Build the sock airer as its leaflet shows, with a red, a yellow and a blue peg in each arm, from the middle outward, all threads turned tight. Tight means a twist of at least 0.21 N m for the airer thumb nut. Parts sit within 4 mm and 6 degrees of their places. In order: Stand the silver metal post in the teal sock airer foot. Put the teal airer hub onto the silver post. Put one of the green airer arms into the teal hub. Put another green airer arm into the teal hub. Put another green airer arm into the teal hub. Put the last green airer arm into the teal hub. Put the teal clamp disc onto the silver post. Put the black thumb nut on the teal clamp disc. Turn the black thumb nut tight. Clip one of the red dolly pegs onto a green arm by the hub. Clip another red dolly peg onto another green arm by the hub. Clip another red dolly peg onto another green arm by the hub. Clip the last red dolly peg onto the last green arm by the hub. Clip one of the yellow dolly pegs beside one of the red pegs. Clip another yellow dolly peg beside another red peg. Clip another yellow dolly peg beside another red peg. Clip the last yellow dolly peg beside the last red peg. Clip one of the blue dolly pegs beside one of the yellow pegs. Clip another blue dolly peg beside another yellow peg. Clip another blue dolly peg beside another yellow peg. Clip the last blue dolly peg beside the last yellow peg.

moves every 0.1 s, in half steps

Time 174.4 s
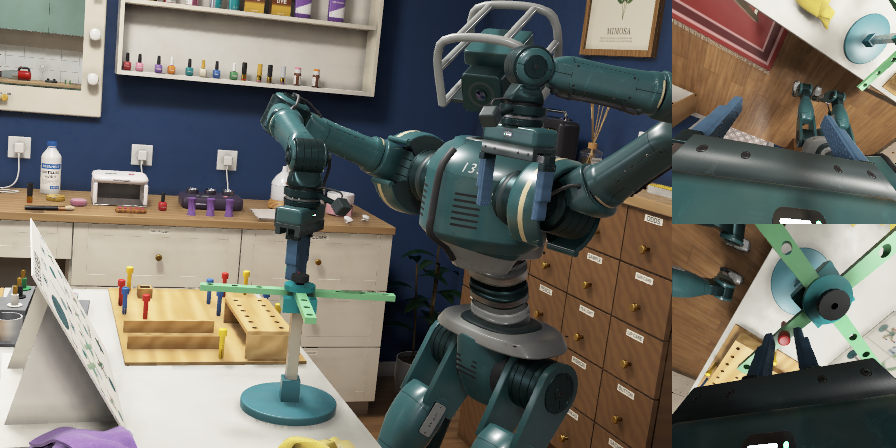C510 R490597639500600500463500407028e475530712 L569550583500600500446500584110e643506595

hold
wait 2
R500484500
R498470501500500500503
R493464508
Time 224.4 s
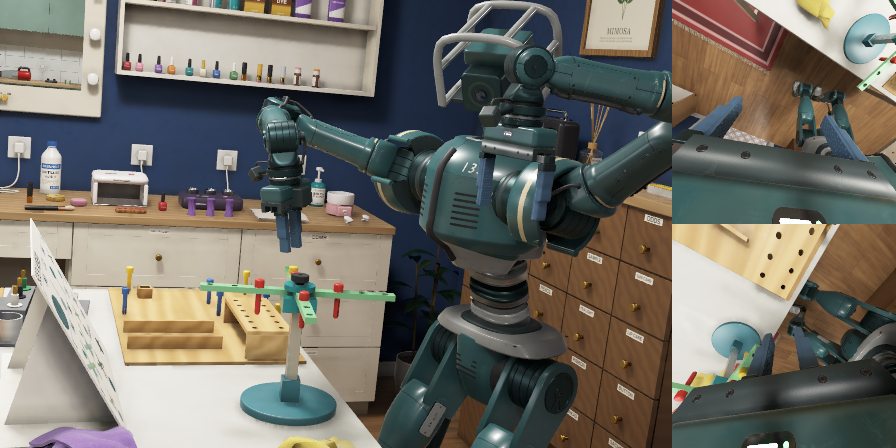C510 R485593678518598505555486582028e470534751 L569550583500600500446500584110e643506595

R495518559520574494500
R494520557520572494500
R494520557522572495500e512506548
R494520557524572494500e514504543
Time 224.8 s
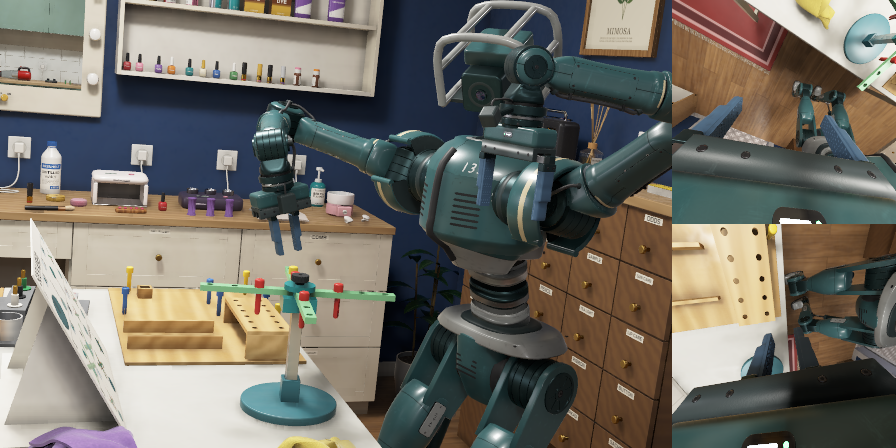C510 R484596690525597508586474544028e472536762 L569551583500600500446500584110e643506595

R494520557525570496500e514508544
R494522557525570496500e516510543
R494522557528570497500
R494522557528568497500
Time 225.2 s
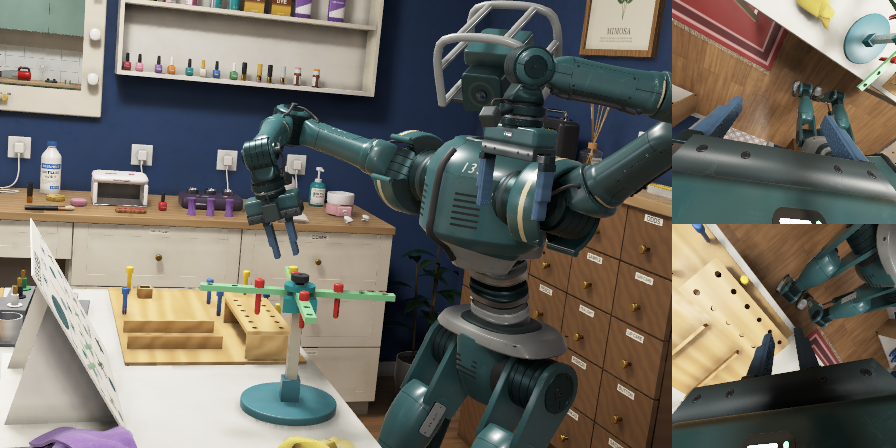C510 R483602704534594511593469480028e475539772 L569550583500600500446500584110e643506595

R494526557530568497500
R494528557533568498500
R494530557533568498500
R495536555533566498500
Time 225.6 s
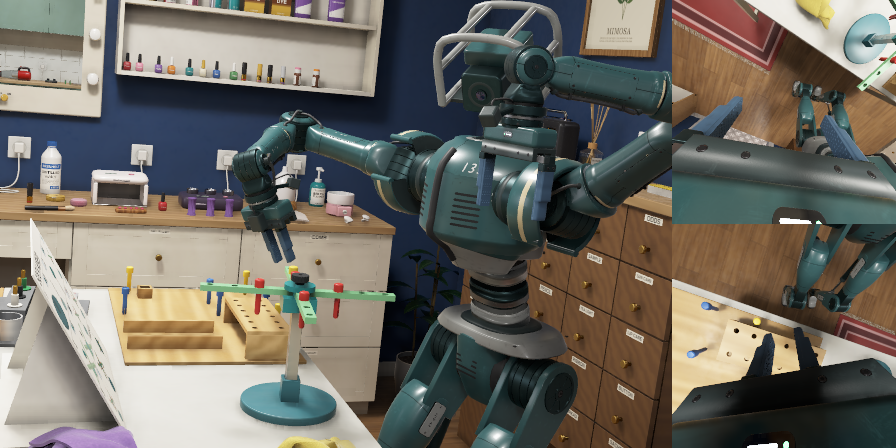C510 R482608717541590513568479430028e480543781 L569550583500600500446500584110e643506595

R496546552531560499500
R495554546530550500500
R495560534522538499500e505524509
R498562522514524501500e499530503
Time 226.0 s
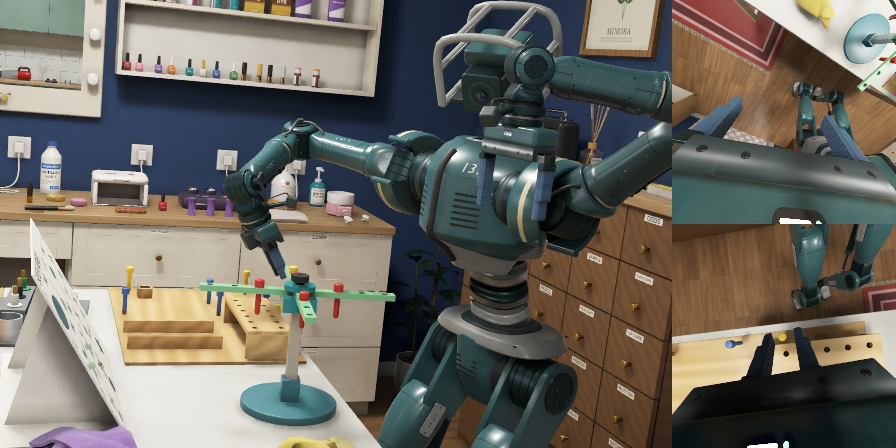C510 R481619727547587514535496407028e482548785 L569551583500600500446500584110e643506595

R498550510507512501500e495522496
R499532503e494510494
R500516500500500500500
hold
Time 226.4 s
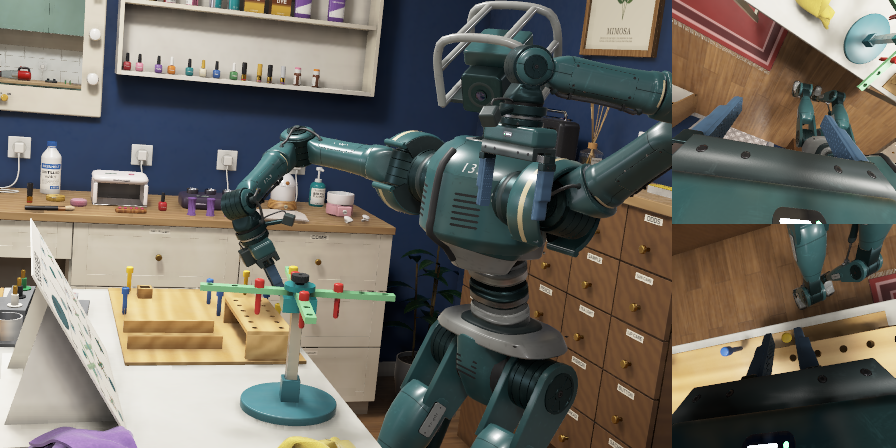C510 R481627728548586515530500405028e481552785 L569550583500600500446500584110e643506595

hold
hold
hold
R502510499
R502522499
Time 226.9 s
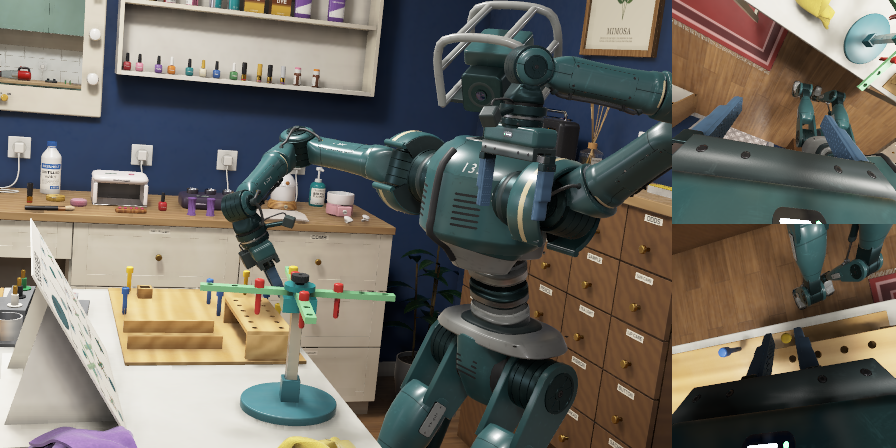C510 R481628728548586515530500405028e481552784 L569550583500600500446500584110e643506595

R502530499
R502530499
R500526500
R500520500
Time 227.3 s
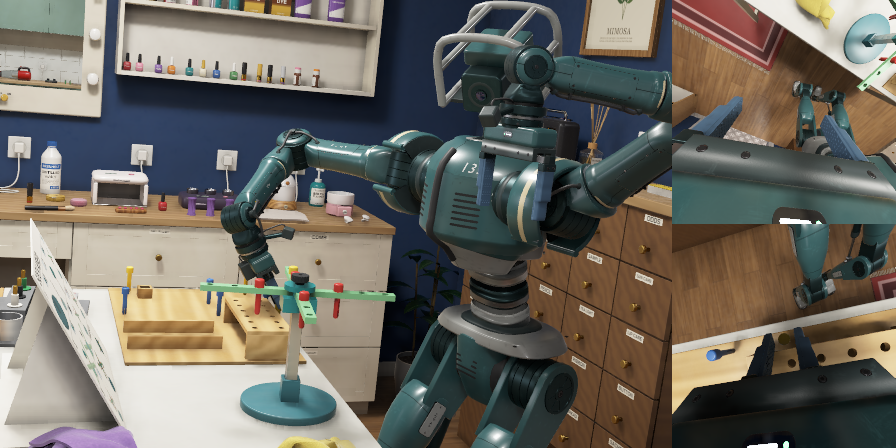C510 R481635728548586515530500405028e480553783 L569550583500600500446500584110e643506595

R500510500
hold
hold
R500500500500500500472
hold
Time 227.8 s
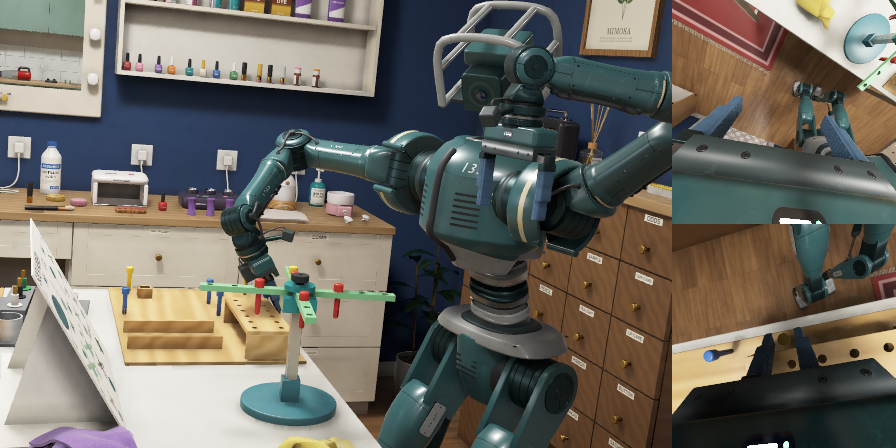C510 R481636728548586515530500405026e479554782 L569550583500600500446500584110e643506595

hold
hold
hold
hold
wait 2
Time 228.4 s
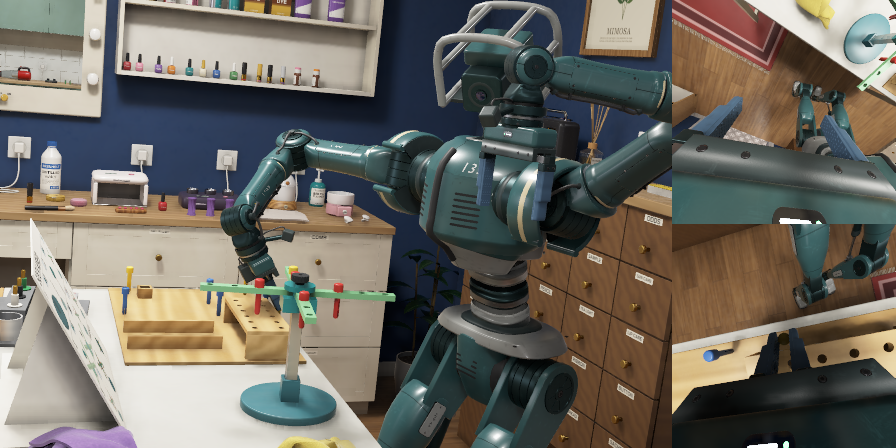C510 R481636728548586515530500405015e479554782 L569550583500600500446500584110e643506595

R500482500
R502462499
R504436491501502502500
R509414482501504502500
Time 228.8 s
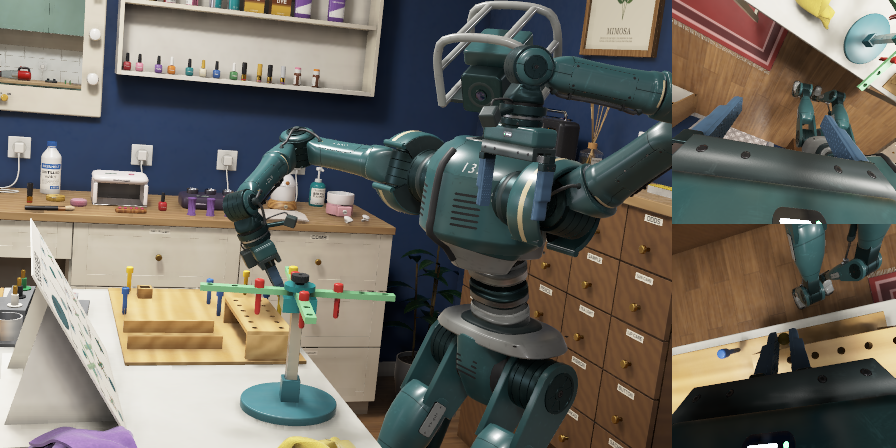C510 R482625727547587514529500404015e481552784 L569550583500600500446500584110e643506595

R515406460500508500500
R524412435500512500500e485468476
R531422413500516500500e474462455
R538436401500520500500e469464442
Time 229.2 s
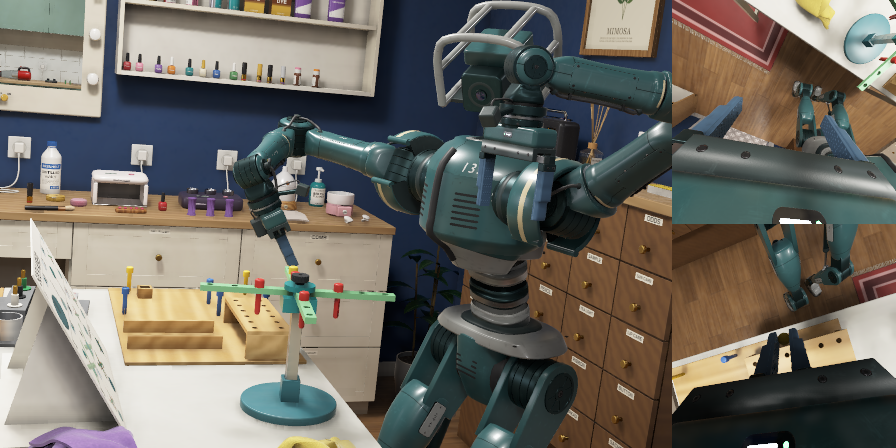C510 R487607711547588510519500402015e479545780 L569551583500600500446500584110e643506595

R541448394498520501500e468466431
R541456390498522501500e470468426
R542460387498522501500e474466417
R543460384498522501500
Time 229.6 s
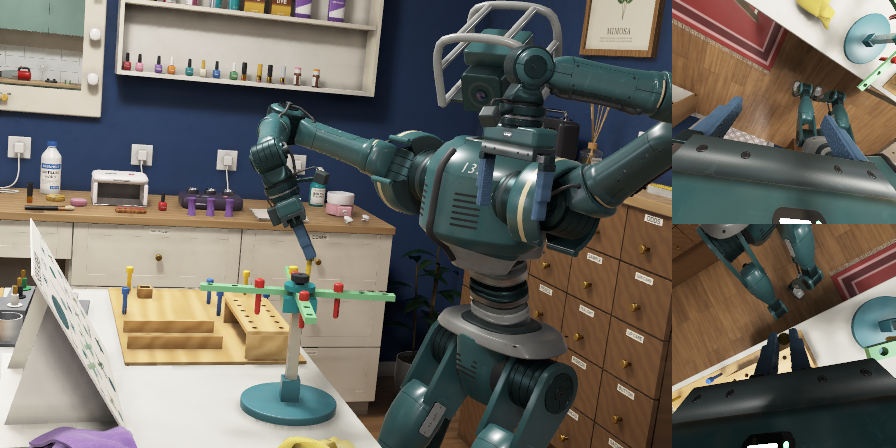C510 R497597687547588502503501400015e472538763 L569551583500600500446500584110e643506595

R542460387498522501500
R540460388497524499500
R539460386499524498500
R539460386499522498500
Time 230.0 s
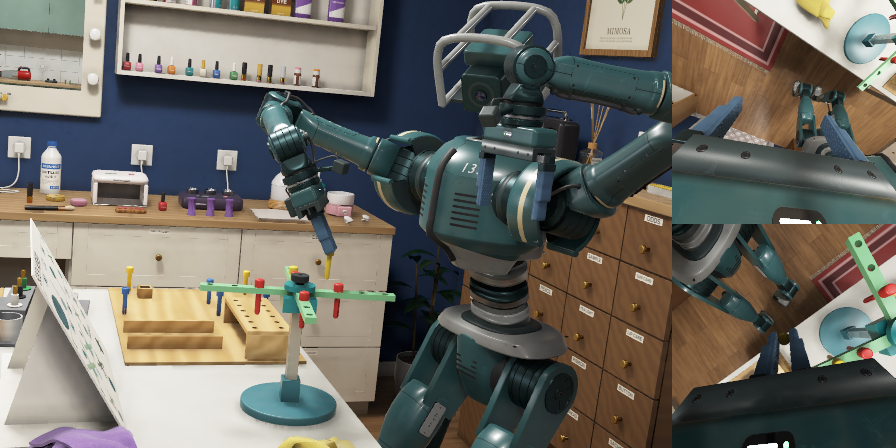C510 R506588662547588494486501401015e470531742 L569550583500600500446500584110e643506595

R541460385496522497500e514468407
R542460387496522497500
R539466391497522499500
R535474400499520498500
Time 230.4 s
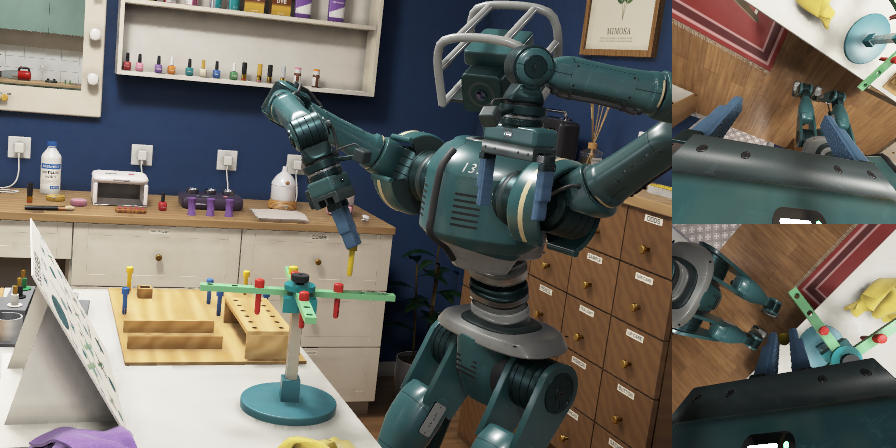C510 R516580638546588486470501404015e475524722 L569550583500600500446500584110e643506595

R528486417498516496500
R521498437496512497500
R512510462497508499500
R504516482
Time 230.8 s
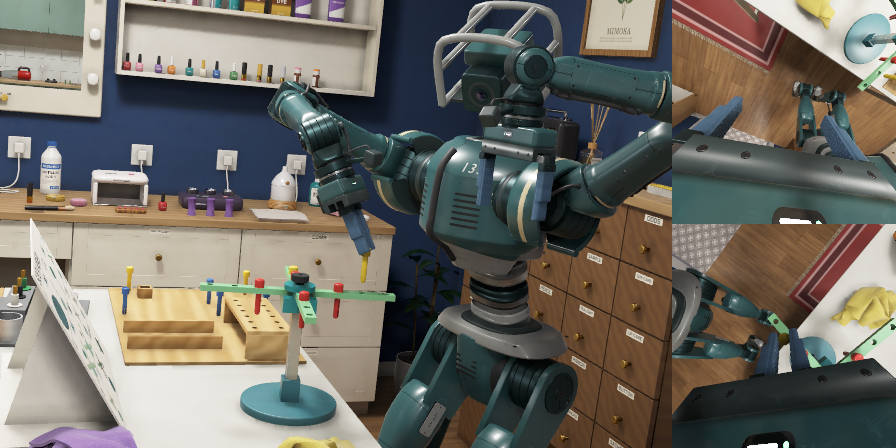C510 R520580627546587482463500407015e479524710 L569551583500600500446500584110e643506595

R499512494
R499504498
hold
hold
R500502500499500498500
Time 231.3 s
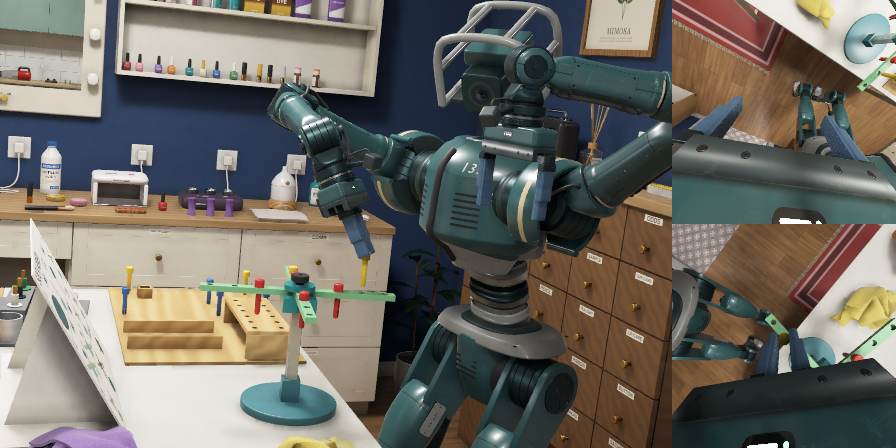C510 R520581626546587481463500407015e479525709 L569550583500600500446500584110e643506595

R502504499497500495500
R504508500494500492500
R504508500493500490500
R502508499494500492500
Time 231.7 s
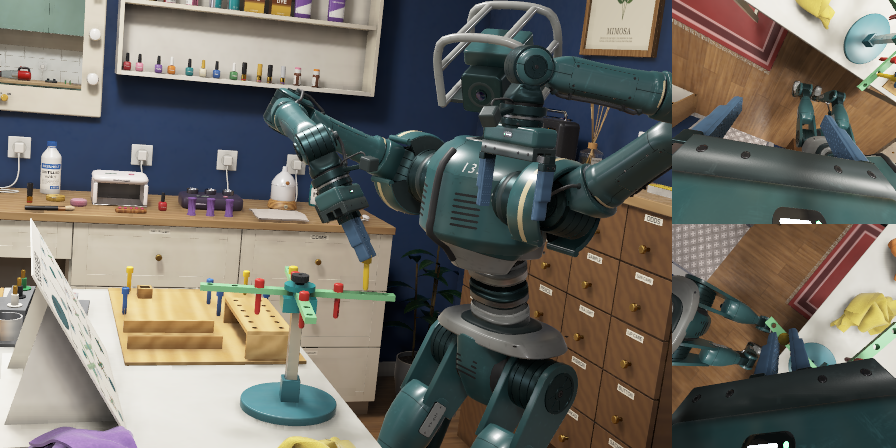C510 R521583626551583478463498407015e477528711 L569550583500600500446500584110e643506595

R500510500
R500510500
R500510500
R500512500
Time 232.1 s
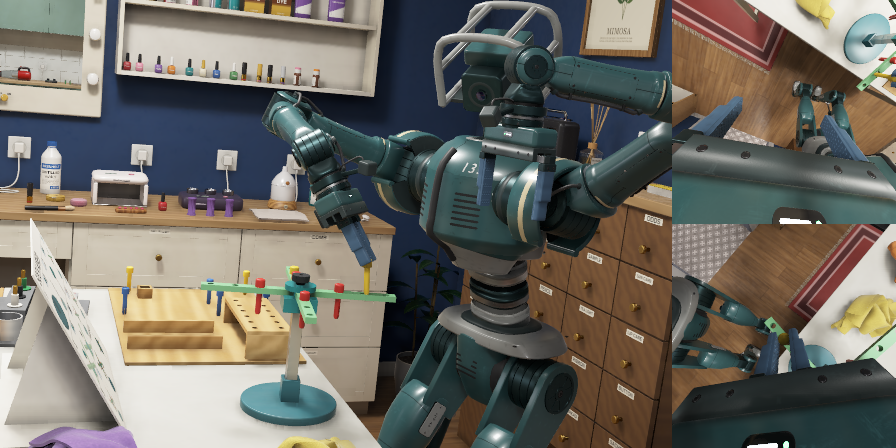C510 R521584626552582477463498407015e476529711 L569550583500600500446500584110e643506595

R500500500500500500500
hold
hold
hold
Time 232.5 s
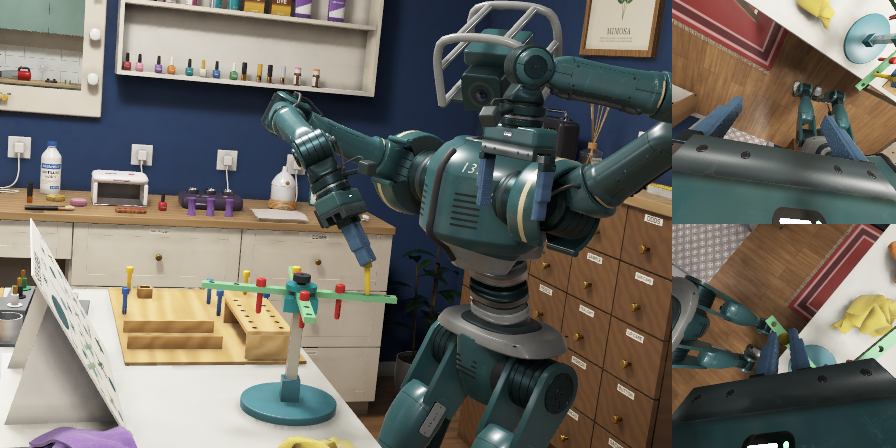C510 R521584626552582477463498407015e476529711 L569550583500600500446500584110e643506595

hold
hold
R498498501
R498494501
R500488500
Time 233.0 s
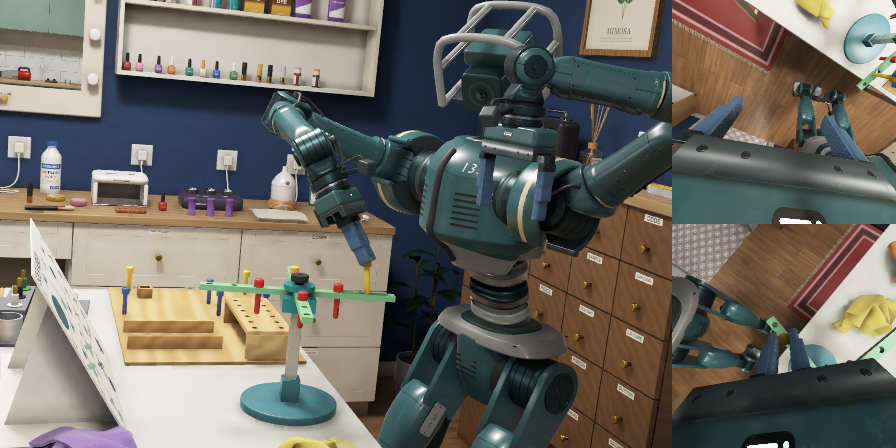C510 R521584626552582477463498407015e476529712 L569550583500600500446500584110e643506595

R500486500
R497488499
hold
R500498500
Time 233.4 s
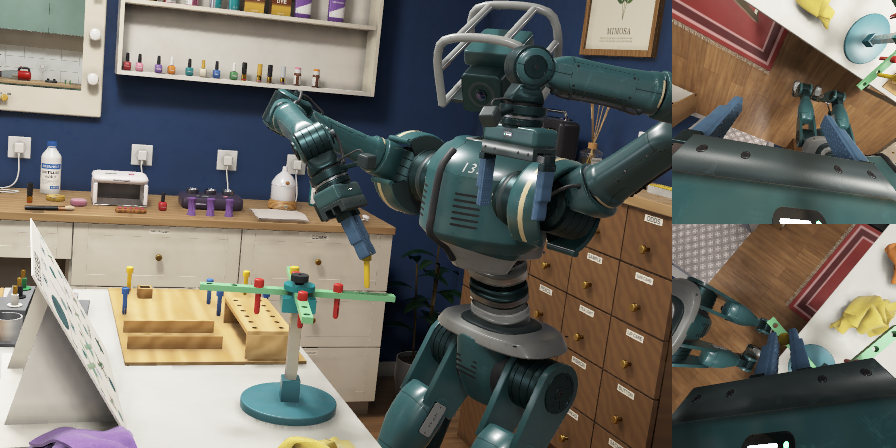C510 R520581626552582477463497407015e476528712 L569550583500600500446500584110e643506595

hold
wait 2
R501504497
R501508497
R501512497
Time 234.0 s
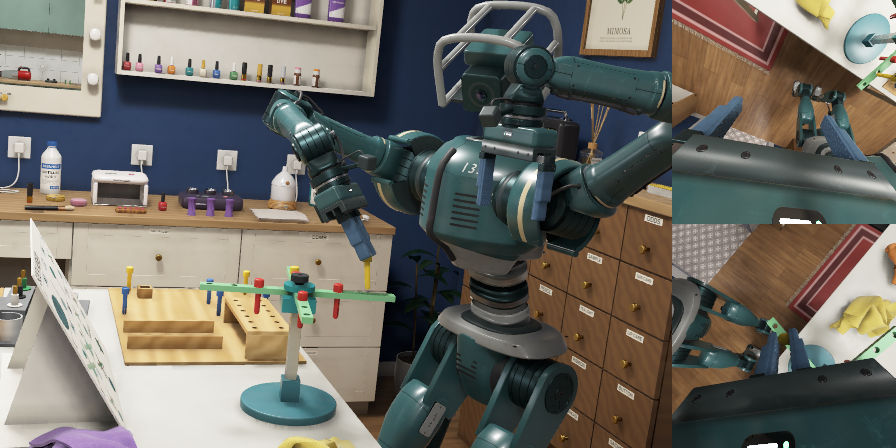C510 R521582626552582477463498407015e476529711 L569550583500600500446500584110e643506595

R501512497
R501512497
R500510500
R500510500
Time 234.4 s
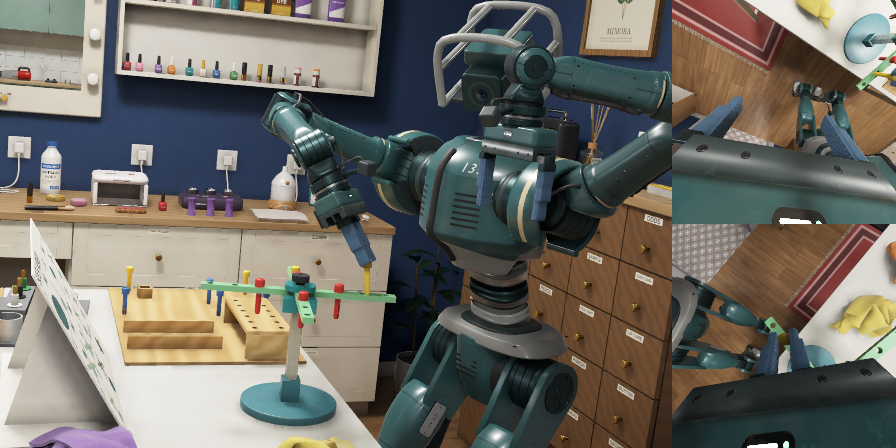C510 R521585625552582477463498407015e476530711 L569550583500600500446500584110e643506595

R500512500
R500500500
R497496499
hold
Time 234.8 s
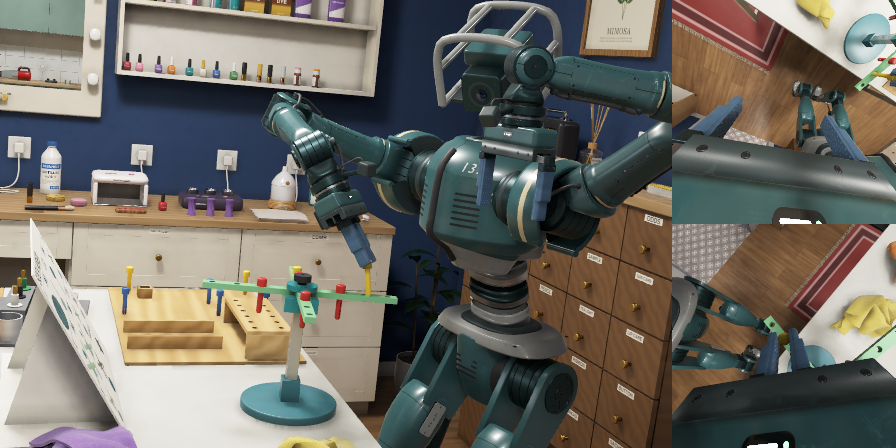C510 R521585625552582477463498407015e476530711 L569551583500600500446500584110e643506595

R500500500
hold
hold
R498492501
R498484501
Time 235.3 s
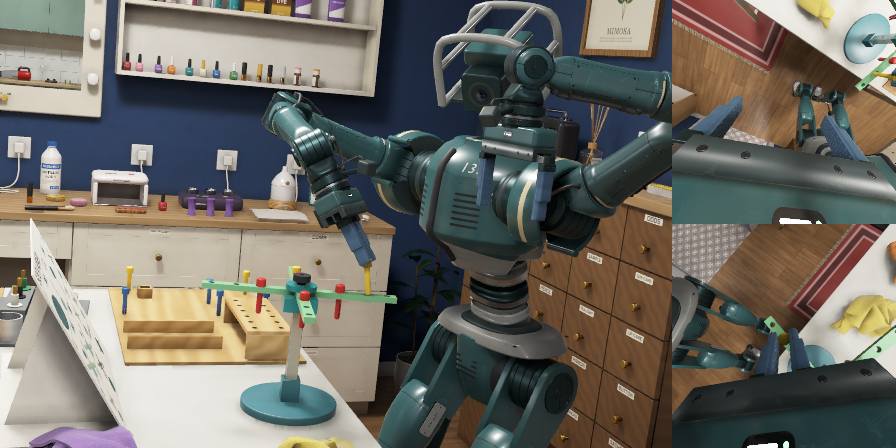C510 R521584625552582477463498407015e476529711 L569550583500600500446500584110e643506595

R500484500
R500488500
R500492500
hold
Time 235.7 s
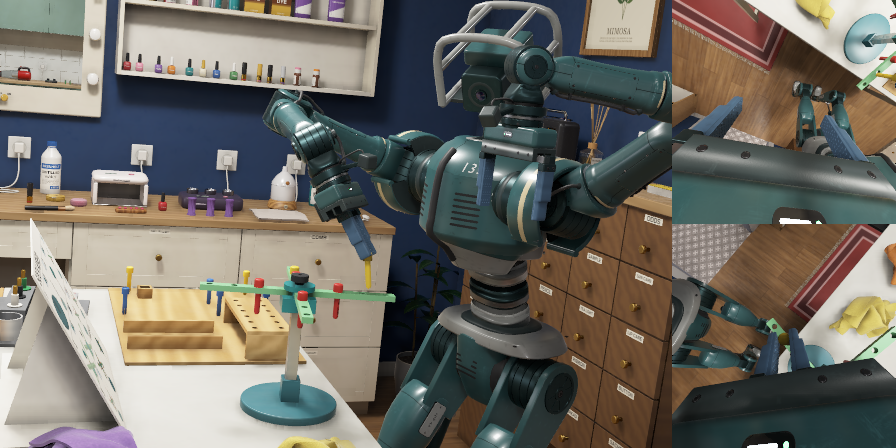C510 R521581625552582477463498407015e476528711 L569550583500600500446500584110e643506595

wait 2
R500502500
R500506500
R500512500
R499512498
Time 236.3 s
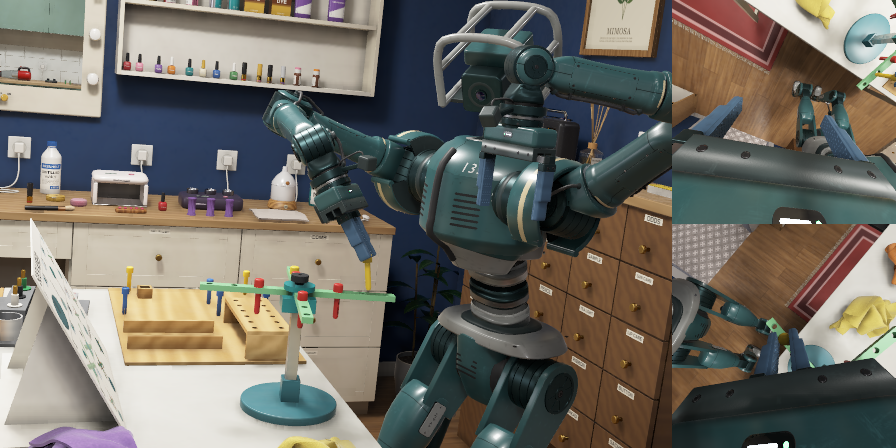C510 R521583625552582477463498407015e476529711 L569550583500600500446500584110e643506595

R499512498
R500512500
R501512502
R498512501501502502500
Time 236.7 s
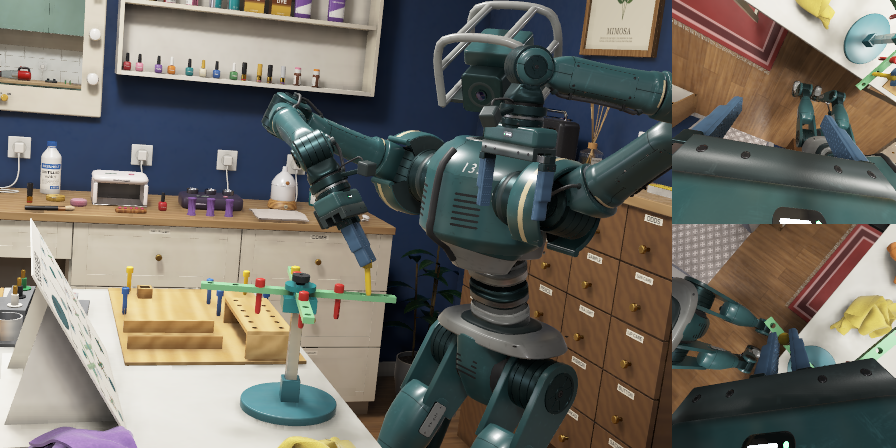C510 R521585625553582477463498407015e476530711 L570550583500600500446500584110e643506595

R496514500
R500500500500500500500
R500498500
hold
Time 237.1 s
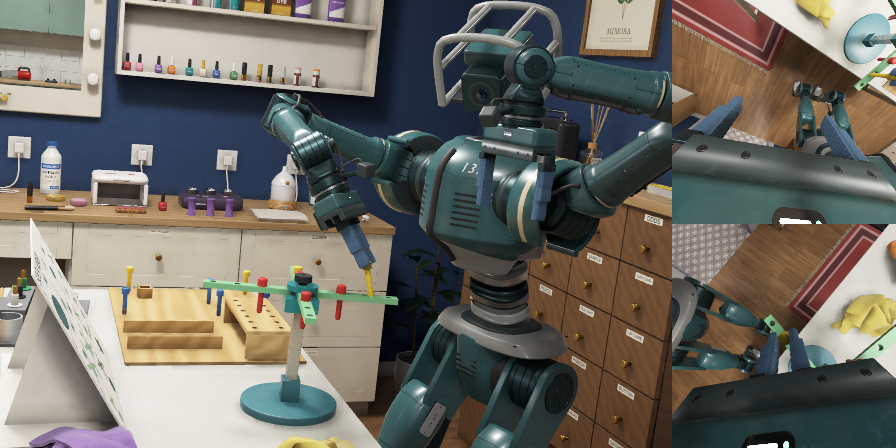C510 R521585625553582477462498407015e476530711 L569551583500600500446500584110e643506595

hold
hold
hold
R497492499501500502500
R497484499
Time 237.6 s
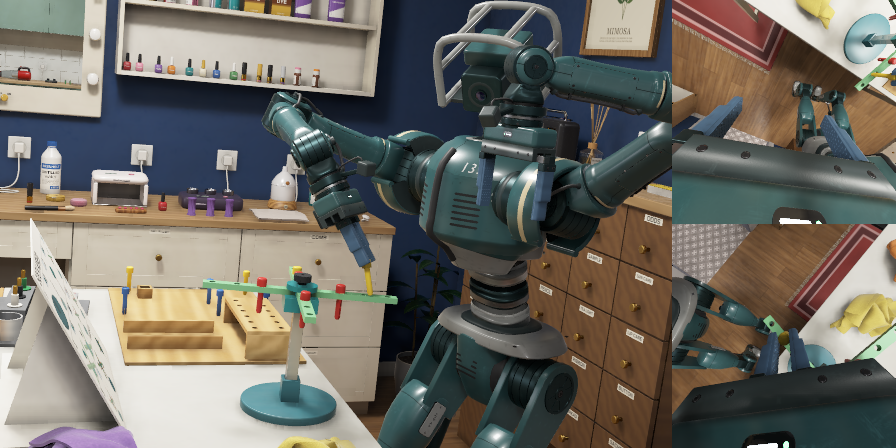C510 R520584625552582477462498407015e476530711 L569550583500600500446500584110e643506595

R500482500
R500484500501498502500
R499490498
R499498498500500500500
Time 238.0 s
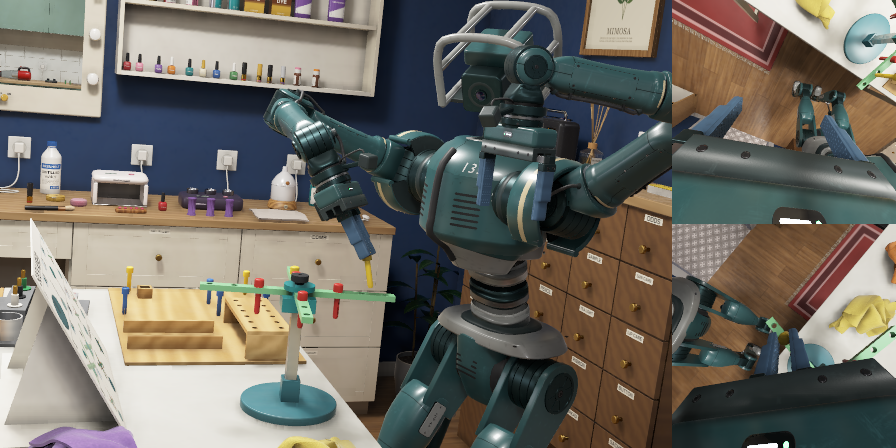C510 R520581625551583478463498407015e477528710 L569550583500600500446500584110e643506595

R500500500
hold
hold
R500502500501500506500
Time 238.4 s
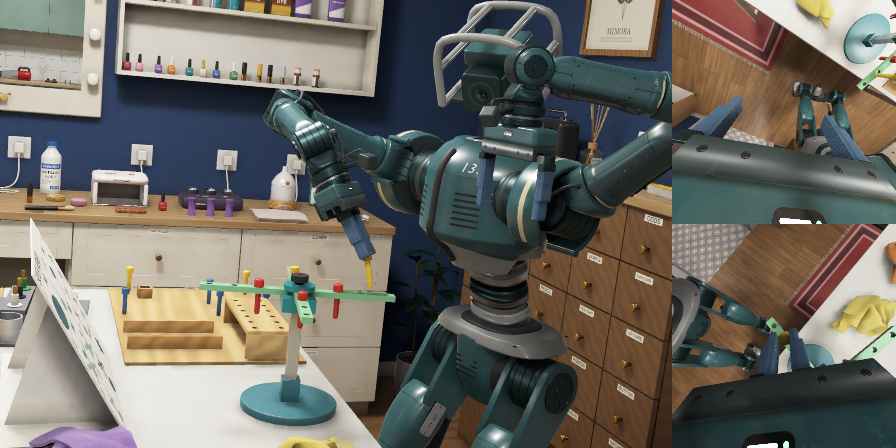C510 R520581625551583478463498407015e477528711 L569550583500600500446500584110e643506595

R500504500505500513500
R501508502509500520500
R501508502510500527500
R503506501509500525500
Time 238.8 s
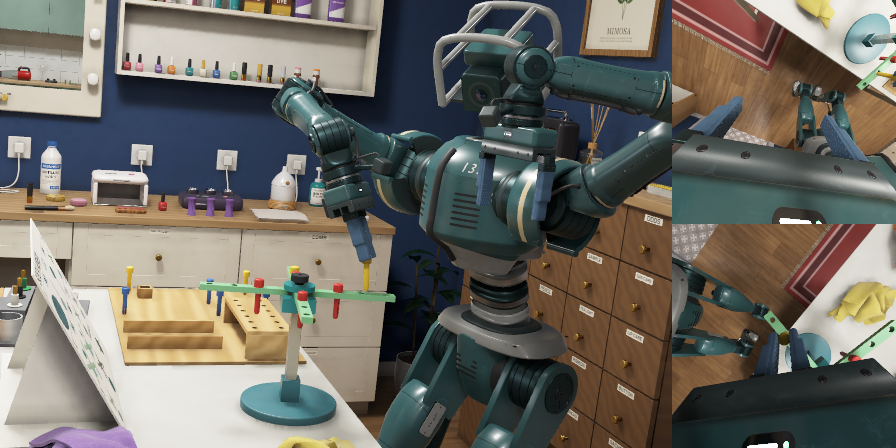C510 R520583625537591483463497407015e481522707 L569550583500600500446500584110e643506595

R500506500508500519500
R498506501506500511500
R500508500
R500510500
